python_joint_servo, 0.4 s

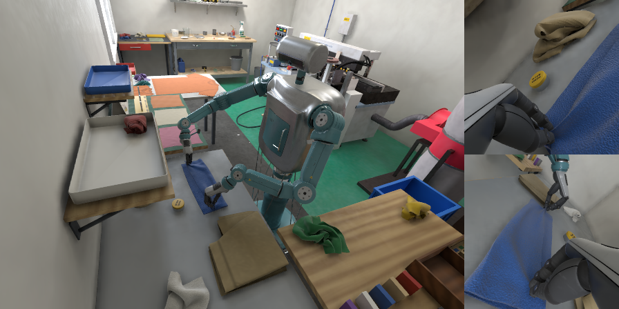R joints 62 30 -71 53 107 -58 -76, 547 -184 38, 1 5 -100, 17 98 5, 0, tips 14 41 125, 21 46 124, 5 53 127. L joints 28 24 -40 97 12 -65 35, 517 150 37, 5 -1 -100, -99 14 -5, 0, tips 15 -38 125, 21 -52 126, 2 -49 125. Torso joints 357. Base. Camera 751 825 860, -34 -73 -59, -92 38 7
right.servo_j([1.083, 0.529, -1.238, 0.921, 1.868, -1.020, -1.334])
right.gripper.move(0.000)
right.move_thumb(0.014, 0.041, 0.125)
right.move_index(0.021, 0.046, 0.124)
right.move_middle(0.005, 0.053, 0.127)
left.servo_j([0.490, 0.427, -0.695, 1.699, 0.211, -1.140, 0.602])
left.gripper.move(0.000)
left.move_thumb(0.015, -0.038, 0.125)
left.move_index(0.021, -0.052, 0.126)
left.move_middle(0.002, -0.049, 0.125)
torso.move(0.357)
base.move(0.000, 0.000, 0.000)

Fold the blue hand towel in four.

right.servo_j([1.108, 0.437, -1.215, 0.721, 1.896, -1.093, -1.473])
right.move_thumb(0.019, 0.075, 0.107)
right.move_index(0.019, 0.027, 0.114)
right.move_middle(0.005, 0.040, 0.120)
left.servo_j([0.503, 0.408, -0.684, 1.645, 0.191, -1.127, 0.620])
left.move_thumb(0.020, -0.072, 0.108)
left.move_index(0.019, -0.028, 0.114)
left.move_middle(0.005, -0.040, 0.119)
